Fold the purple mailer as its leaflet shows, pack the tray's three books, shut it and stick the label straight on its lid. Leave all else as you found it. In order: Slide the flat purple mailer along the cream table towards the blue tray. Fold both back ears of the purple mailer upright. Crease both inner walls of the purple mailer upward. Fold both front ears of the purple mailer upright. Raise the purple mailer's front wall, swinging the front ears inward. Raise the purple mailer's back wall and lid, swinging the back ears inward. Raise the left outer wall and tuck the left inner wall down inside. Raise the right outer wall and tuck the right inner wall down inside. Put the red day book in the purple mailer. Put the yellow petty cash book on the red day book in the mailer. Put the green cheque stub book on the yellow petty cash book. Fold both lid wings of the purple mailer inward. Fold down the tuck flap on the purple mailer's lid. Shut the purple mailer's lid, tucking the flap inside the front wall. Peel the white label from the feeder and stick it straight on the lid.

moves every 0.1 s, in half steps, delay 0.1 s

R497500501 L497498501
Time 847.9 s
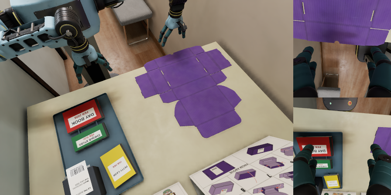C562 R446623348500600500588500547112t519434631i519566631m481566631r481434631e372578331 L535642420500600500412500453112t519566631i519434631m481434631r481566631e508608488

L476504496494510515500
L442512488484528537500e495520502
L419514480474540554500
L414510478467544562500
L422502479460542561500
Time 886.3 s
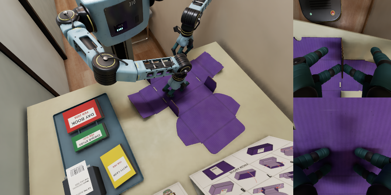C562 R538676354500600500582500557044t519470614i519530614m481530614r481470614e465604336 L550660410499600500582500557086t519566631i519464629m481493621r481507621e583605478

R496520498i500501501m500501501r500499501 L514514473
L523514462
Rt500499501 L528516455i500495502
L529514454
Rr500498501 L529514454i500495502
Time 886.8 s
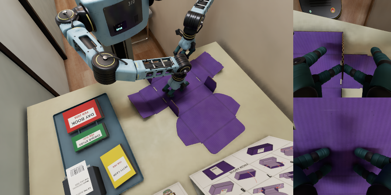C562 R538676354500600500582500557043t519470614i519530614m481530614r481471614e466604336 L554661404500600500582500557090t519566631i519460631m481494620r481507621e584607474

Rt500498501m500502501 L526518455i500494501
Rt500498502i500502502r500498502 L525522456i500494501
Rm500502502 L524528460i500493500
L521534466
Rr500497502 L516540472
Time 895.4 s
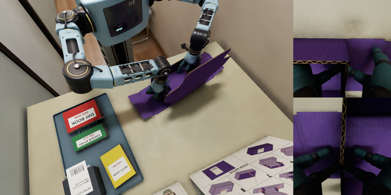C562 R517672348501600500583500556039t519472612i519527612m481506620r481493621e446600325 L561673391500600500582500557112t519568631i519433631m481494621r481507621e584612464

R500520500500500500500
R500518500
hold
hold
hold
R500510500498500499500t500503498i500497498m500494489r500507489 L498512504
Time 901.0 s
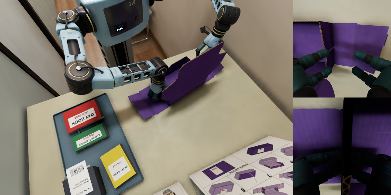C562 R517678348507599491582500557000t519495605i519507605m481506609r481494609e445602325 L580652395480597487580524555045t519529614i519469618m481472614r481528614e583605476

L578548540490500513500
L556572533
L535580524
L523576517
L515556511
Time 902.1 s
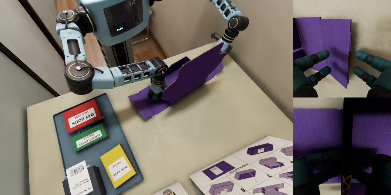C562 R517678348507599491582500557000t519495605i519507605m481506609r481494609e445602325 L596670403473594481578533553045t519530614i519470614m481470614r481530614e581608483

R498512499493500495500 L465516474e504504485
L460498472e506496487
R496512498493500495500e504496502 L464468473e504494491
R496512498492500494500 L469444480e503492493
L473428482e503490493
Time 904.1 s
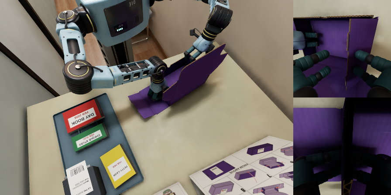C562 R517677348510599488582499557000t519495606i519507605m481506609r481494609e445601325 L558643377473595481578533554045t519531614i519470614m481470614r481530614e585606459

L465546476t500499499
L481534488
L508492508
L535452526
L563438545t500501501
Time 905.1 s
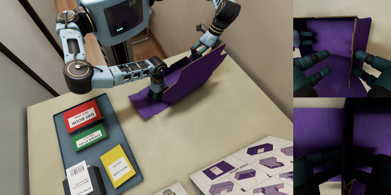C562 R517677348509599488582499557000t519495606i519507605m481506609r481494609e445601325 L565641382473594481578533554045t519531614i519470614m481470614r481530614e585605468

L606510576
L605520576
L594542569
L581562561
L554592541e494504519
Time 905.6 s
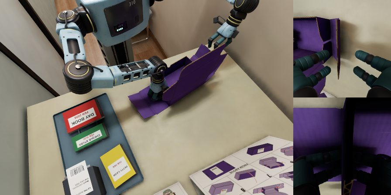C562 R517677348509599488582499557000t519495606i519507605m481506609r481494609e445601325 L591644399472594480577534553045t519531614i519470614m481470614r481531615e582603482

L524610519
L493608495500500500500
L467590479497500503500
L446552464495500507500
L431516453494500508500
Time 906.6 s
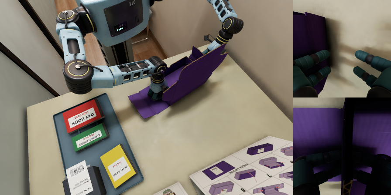C562 R517677348509599488582499557000t519495606i519507605m481506609r481494609e445601325 L581664392466591476575542551045t519531614i519470614m481470614r481530615e582608480

L448466464496500505500
L446480464
L445494461e506504470
L444512463504500495500i500495502
L447526466509500489500i500490505m500490504
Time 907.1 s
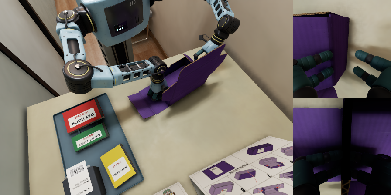C562 R517677348509599488582499557000t519495606i519507605m481506609r481494609e445601324 L571658386463589473573546551039t519531614i519476611m481476612r481530615e583609475

L465526476i500488506m500489505
Li500491504m500492503
Lm500496501
L499504502501500498500
Li500497500m500498500
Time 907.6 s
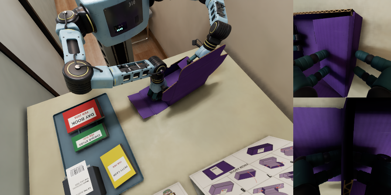C562 R517677348509599488582499557000t519494606i519507606m481506609r481494609e445601325 L564661381467591477575541552047t519531614i519468616m481468615r481530615e584610470

Lm500499500
Li500498499
L500504500502500496500t500496496i500498500r500496496
L501510503509500489500i500499500m500499500
L503516503517500477500m500499500
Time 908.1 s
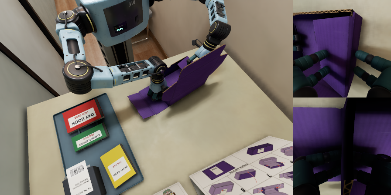C562 R517677348510599488582499557000t519494606i519507606m481506609r481494609e445601325 L564662381468592477575540552046t519530614i519468616m481469615r481530614e584610470

L503520503522500468500t500497497i500499500m500500501r500497497
L505522504526500465500t500497498m500499500r500497498
L505524504526500465500t500496499i500499500m500499500r500497498
L506526502523500466500t500495500m500501500r500496499
L506532502518500473500t500495500m500499500r500495500
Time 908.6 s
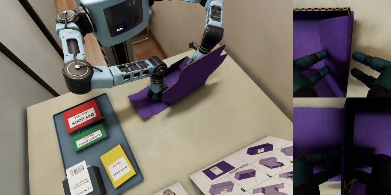C562 R517677348510599488582499557000t519494606i519507606m481506609r481494609e445601324 L565666382488599492581515556040t519524609i519468616m481469615r481525609e584610462

L507536505512500481500t500495500r500495500
L507540505t500495500r500495500
L507538505t500495500m500499500r500495500
L505526504t500495500r500495500
Lt500495500r500495500
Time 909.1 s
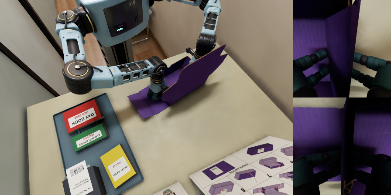C562 R517677348510599488582499557000t519494606i519507606m481506609r481494609e445601325 L567673383501600500582499557033t519516609i519468616m481469615r481518609e584613457

Lt500495500r500495500
Lt500495500r500495500
Lt500499500r500495500
Lt500501499r500495500
Lr500495500
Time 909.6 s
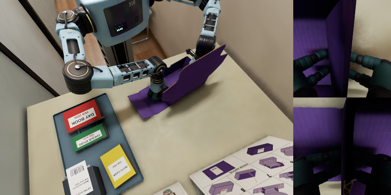C562 R517677348510599488582499557000t519494606i519507606m481506609r481494609e445601325 L567675383501600500582499557027t519511610i519468616m481469615r481511609e584613457

Lt500496497i500507498m500507498r500496497
Lt500490493i500520491m500520491r500488489
L498502499t500486489i500530483m500529483r500482481
L498504499505500493500t500490493i500521490m500522489r500485487
L494506498510500487500t500494497i500509496m500511495r500491493
L493508497512500481500t500499501i500501500m500503499r500496499
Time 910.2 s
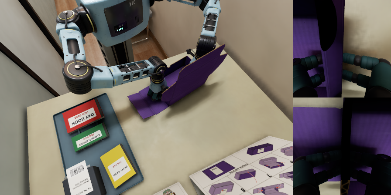C562 R517677348510599488582499558000t519494606i519507606m481506609r481494609e445601324 L568676384502600501582498557005t519504603i519483611m481482611r481504604e584613457

L492510494512500481500t500500502i500499501m500501500r500498501e497496462
R499514502493502497500 L489512495511500485500m500502499r500498499e496500468
L489516495m500501498r500498498
L491520496i500499500m500501499r500498498
L491524496t500499500m500500499r500498498
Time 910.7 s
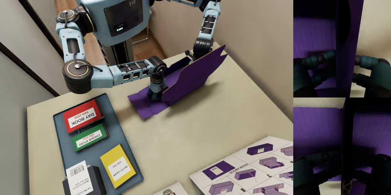C562 R517677348510599487582499557000t519494606i519507606m481506609r481494609e445601324 L569676384510599506581488557007t519505605i519482612m481481612r481504606e583613453

Lt500492499i500503494m500504494r500491498
Li500502495
Lm500503496r500492499
Lt500494499m500503496
Li500502498
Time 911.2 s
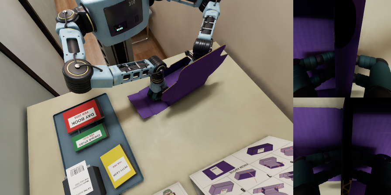C562 R517677348509599487582499557000t519494606i519507606m481506609r481494609e445601324 L569677384511599507581487557005t519503606i519482608m481481609r481502605e583613453

Lm500503497
hold
Rt500508493i500488489m500483485r500517484
R500508500496500498500t500503498i500496497m500494496r500506496
R500502500499500497500t500499500i500501500m500501500r500499500
R500500500499500497500t500497500i500503500m500503500r500497500
R500494500499500497500t500495500i500505500m500505500r500495500
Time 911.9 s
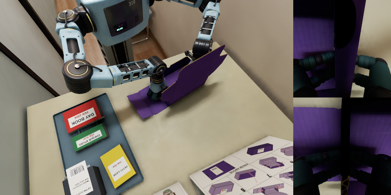C562 R517677348509599489582499557000t519492607i519508606m481508609r481493610e445601324 L569677384511599507581487557005t519502607i519481608m481481608r481502605e583613452

R501472498503500499500t500485501i500517502m500518499r500481499
R497444497508500501500t500477507i500525509m500524504r500473503
R495412496516500503500t500482507i500518507m500518505r500481504
R491394492523500501500t500490505i500510505r500490504
R471398477526500496500t500498502r500498502
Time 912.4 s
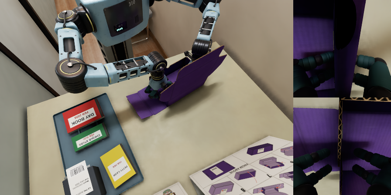C562 R516666348509599495582496557042t519471613i519529613m481529613r481471613e442598324 L568677383512599507581486557005t519502607i519481608m481480608r481501605e583613452

R446416459526498490500m500501501r500499501
R421446442526498481500e364498487
R405474433524500475500e341508499
R404504430521500476500
R410530437518500479500
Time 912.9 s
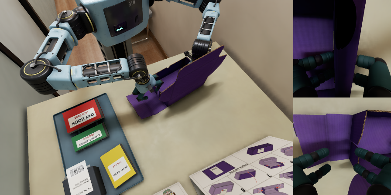C562 R502652338521597513580475555044t519470614i519530614m481530614r481470614e419595321 L568677383512599508581486557005t519502607i519481608m481480608r481501605e583613452

R430560450
R450580463505500493500
R469584476
R477572483
R485546489
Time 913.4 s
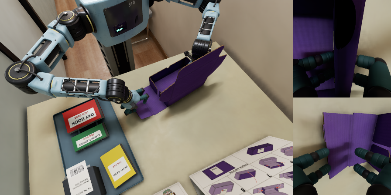C562 R490666329529594520577465554044t519470614i519530614m481530614r481470614e399602325 L568677383512599508581486557005t519502607i519481608m481480608r481501605e583613452

hold
hold
hold
hold
R504512511500504500500
R507520518500506500500
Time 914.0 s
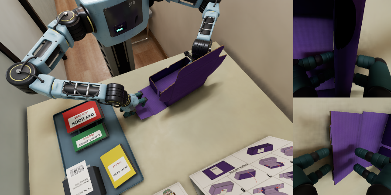C562 R488670328529594519577465554044t519470614i519530614m481530614r481470614e398604326 L568677383512599508581486557005t519502607i519481608m481480608r481501605e583613452

R521516527
R532498527
R534470523e533488490
R527444518e523476492
R525430517
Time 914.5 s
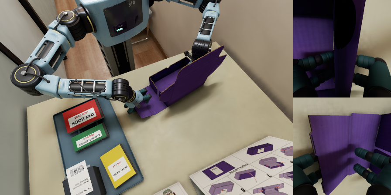C562 R494669333529594518578465552044t519470614i519530614m481530614r481470614e402604324 L568677383512599508581486557005t519502607i519481608m481480608r481501605e583613452

R527426518
R532428522
R537432525
R543438527
R547446531
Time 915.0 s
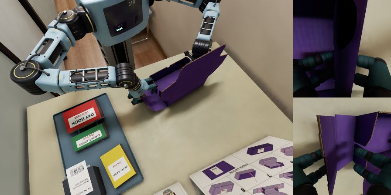C562 R500654338529594518578465552044t519470614i519530614m481530614r481469614e407599323 L568677383511599507581487557005t519501607i519480608m481480608r481501605e583613452

R554450536
R557458540
R561464541e572478499
R562472542e575480502
R566482544500500500500e576484505
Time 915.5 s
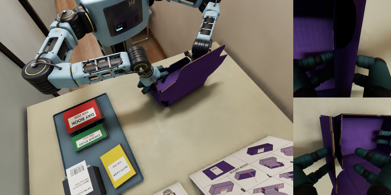C562 R513644346529594519579466552045t519470614i519530614m481530614r481469614e421595321 L568677383511599507581486557005t519501607i519480608m481480608r481501605e583613452

R568494545e573490507
R566506544r500501499e571494511
R564518543
R558532538
R549544532
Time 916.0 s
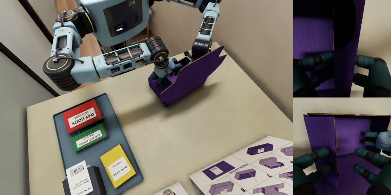C562 R528644356528594518579466552044t519470614i519530614m481530614r481470614e438592323 L568677383512599508581486557005t519501607i519480608m481480608r481501605e583613452

R534546521r500499500
R515536511
R488494493r500499501
R459454474
R433440454
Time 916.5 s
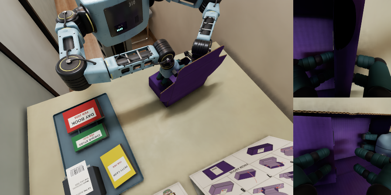C562 R532649359529594518579466552043t519471614i519530614m481530614r481470614e445595324 L568677383512599508581486557005t519501607i519480608m481480608r481501605e583613452

R414452441t500499500e406484481
R405472433e389488485
R397484430
R394494428
R390502427
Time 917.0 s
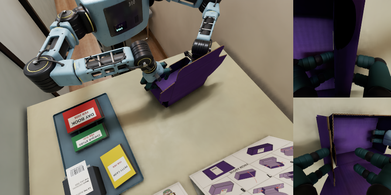C562 R512640346530594518578465552044t519470614i519530614m481530614r481469615e424592321 L568677383512599508581486557005t519501607i519480608m481480608r481501605e583613452

R390514427
R392524427
R400546433
R414568441
R442596462e453522519
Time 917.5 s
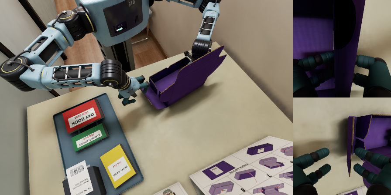C562 R491644332530594519578465552044t519470614i519530614m481530614r481469615e399597325 L568677383512599508581486557005t519501607i519480608m481480608r481501605e583613452

R475612483e483524508
R507608505501500498500e508524497
R533590521502500494500
R552550536505500493500
R568514545506500492500
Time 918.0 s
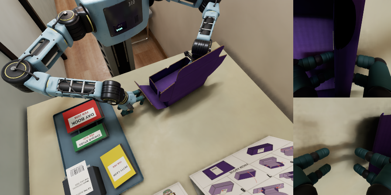C562 R487667330531593520578463551044t519470614i519530614m481530614r481469615e395602327 L568677383512599508581486557005t519501607i519480608m481480608r481501605e583613452

R573486549507500490500
R571472548507500490500
R562466542506500492500
R556464537503500493500
R551464533503500493500e541490491
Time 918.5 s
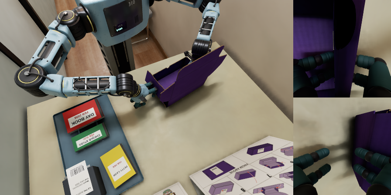C562 R503663339537590524575456550044t519470614i519530614m481530614r481469615e406604323 L568677383512599508581486557005t519501607i519480608m481480608r481501605e583613452

R550468535e541488491
R552478536504500495500e549490493
R554494536501500498500
R552512536496500505500i500504502m500505502
R549526532493500512500i500510505m500511505
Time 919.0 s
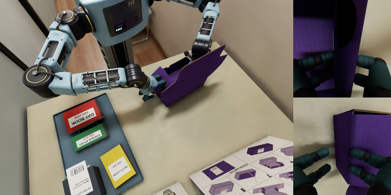C562 R513658346540588525573453549035t519470614i519521609m481521610r481469615e415602321 L568677383512599508581486557005t519502607i519480608m481480608r481501606e583613452

R534526523493502512500i500511506m500512505
R516516509i500508504m500508503
hold
Ri500504501
Ri500503500m500503500
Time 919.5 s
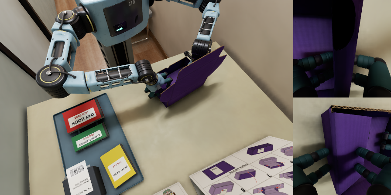C562 R519661350535591522576458550047t519470614i519532616m481532616r481469615e426602321 L568677383512599508581486557005t519501607i519480608m481479608r481501605e583613452

Ri500502500
Rm500502499
Ri500501499
Rm500501499
R498506499498500506500t500504496i500501500m500501500r500504496
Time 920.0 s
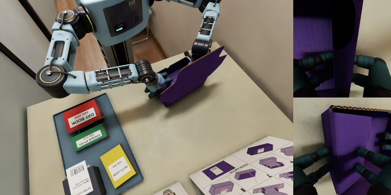C562 R519661350535591522576458550046t519470614i519532616m481532615r481469615e426602321 L568677383512599508581486557005t519501607i519480608m481479608r481501605e583613452

R496512498490500518500i500501500
R495518496482500527500t500503497m500501500
R495522496477500534500t500503498r500503497
R495524496476500535500t500504499r500503498
R495526496476500535500r500503499
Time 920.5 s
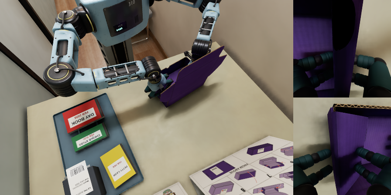C562 R518664349520597513581476553041t519475610i519532615m481531615r481474610e433600322 L568677383512599508581486557005t519501607i519480608m481479608r481501605e583613452

R493528495478500532500t500504499r500504499
R492534494483500523500t500505500r500504500
R492538494489500515500t500501500r500505500e529500508
R492542494t500499500r500505500
R493536495r500505500
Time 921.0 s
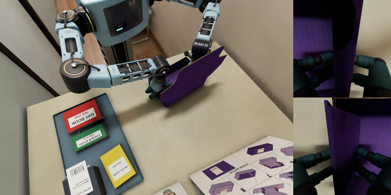C562 R516671348501600500584499555036t519480609i519532615m481531615r481479609e444599324 L568677383512599508581486557005t519501607i519480608m481479608r481501605e583613452

R495522496r500505500
Rr500505500
Rr500505500
Rr500505500
Rr500505500
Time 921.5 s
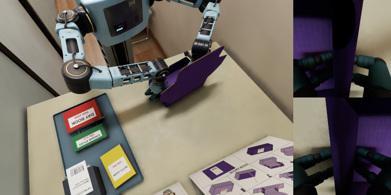C562 R515675348500600500584500555038t519478609i519532615m481531615r481486609e445600324 L568677383512599508581486557005t519501607i519480608m481479608r481501605e583613452

Rt500501499i500497499m500497499r500502498
Rt500508495i500484494m500484494r500510492
Rt500514491i500473486m500473486r500517484
Rt500515489i500470481m500470481r500520480
Rt500510491i500477485m500477484r500518482
Rt500506494i500485491m500485490r500517485
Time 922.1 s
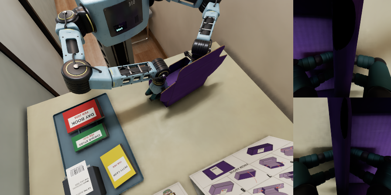C562 R515675347500600500584500554013t519488606i519517610m481517610r481491606e445600324 L568677383512599507581486557005t519501607i519480608m481479608r481501605e583613452

Rt500503495i500490494m500489493
Ri500493496m500492495r500514489
R504502502496496505500t500500497i500497498m500496497r500510493
R504506502493496512500t500498499i500501500m500499499r500508495
R504510502488498517500t500497499i500502500m500501500r500506496
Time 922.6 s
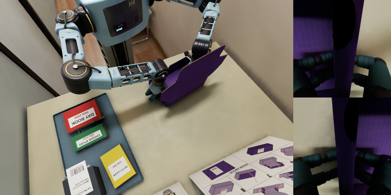C562 R515675347500600499584501554007t519490605i519513610m481513610r481493605e445600325 L568677383511599507581487557005t519501607i519480608m481479608r481501605e583613452

R504512502488498519500t500497499i500502500m500502500r500506496
R503512503490498513500t500498499i500503500m500502500r500505496
R503518503494498508500t500499500i500503502m500502501r500505497
Rt500499499m500502501r500505497
R503502499500500500500i500502501m500502501r500504498 L503502499500500500500
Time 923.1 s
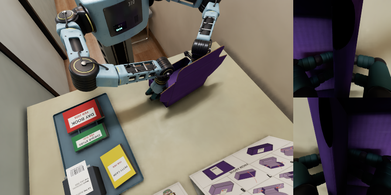C562 R514676347490599493584512554016t519485606i519517610m481517610r481492606e451600327 L568677383512599508581486557005t519501607i519480608m481479608r481501605e583613452

Ri500502501
hold
R499502502t500508498i500496493m500496493r500512497 Lt500497498
R499502502m500495493
Ri500496494m500496494
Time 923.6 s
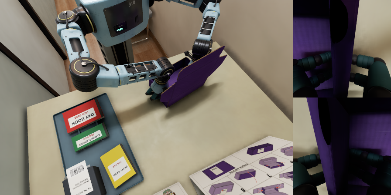C562 R514676347491599493584512553018t519485606i519519611m481519611r481492606e450600327 L569676383511599507581487557005t519501607i519480608m481479608r481500606e583613452

Rt500502500i500498497m500498497
Ri500499499
R502510505501498503500 L497510501
R504520506500496504500i500499499 L495518502502500501500
R503524508m500498499 L493522501
